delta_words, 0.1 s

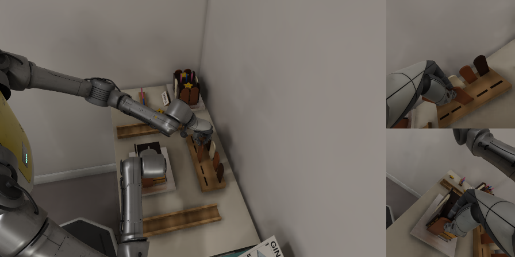R -112 960 596, 0 100 3, -25 -3 97, 6, tips 16 35 134, 17 67 135, 7 47 80, -11 43 71. L 110 945 739, 0 100 0, -97 0 -24, 0, tips 18 -44 133, 18 -60 134, 7 -49 68, -11 -47 60. Base. Camera 1105, 6 75 65, 100 -8 0

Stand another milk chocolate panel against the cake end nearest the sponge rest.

R right 3 up 20 close 1t500500500i499500499m500500500r500500500 L left 8 up 20 away 3 cw 1t503471486i505528485m500500500r500500500 B500500500
